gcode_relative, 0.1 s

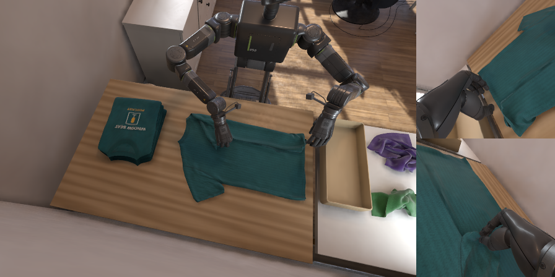R 601 -90 43, 5 5 -100, 87 49 7, 0, tips 15 38 125, 22 49 125, 8 49 126, -12 47 121, -28 49 110. L 552 283 172, -3 1 -100, -99 14 3, 36, tips 15 -22 124, 21 -72 126, 4 -72 125, -12 -73 122, -27 -75 109. Base. Camera 1037 -83 1070, -39 -9 -92, -21 98 -1

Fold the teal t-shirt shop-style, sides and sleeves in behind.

T1 G91 G1 X-0.4 Y0.6 Z4.6 A1.4 B-0.1 C-0.1 S0.5
T2 G91 G1 X0.0 Y0.0 Z0.0 A0.0 B0.0 C0.0 S36.0
